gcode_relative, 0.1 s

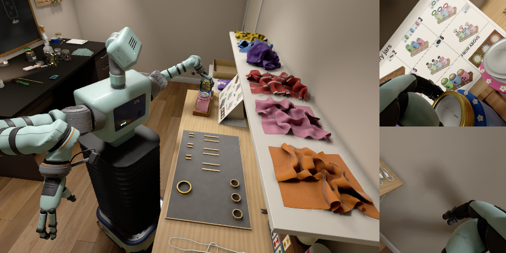R 358 -461 321, 0 0 -100, 50 -87 0, 81, tips 13 -10 103, 18 89 104, 3 90 105. L 81 713 152, 1 4 -100, -88 -47 -2, 67, tips 13 2 105, 18 -77 106, 4 -78 106. Base. Camera 759 -533 852, -42 67 -61, 81 58 7

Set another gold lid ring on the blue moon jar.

T2 G91 G1 X-0.6 Y-0.4 Z-0.2 A0.0 B-0.2 C-10.1 S51.7
